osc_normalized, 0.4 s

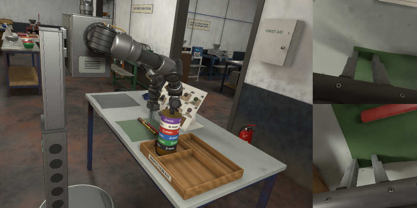R 558 -118 13, 0 0 -100, -6 100 0, 28. L 544 124 13, 0 0 -100, 6 -100 0, 29. Base. Camera -175 -1183 654, 47 82 -34, 88 -45 12

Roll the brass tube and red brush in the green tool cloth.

[-0.002, 0.003, 0.000, 0.002, -0.004, 0.001, 0.49, 0.000, -0.002, -0.003, 0.000, 0.000, 0.000, 0.53, 0.000, 0.000, 0.000]
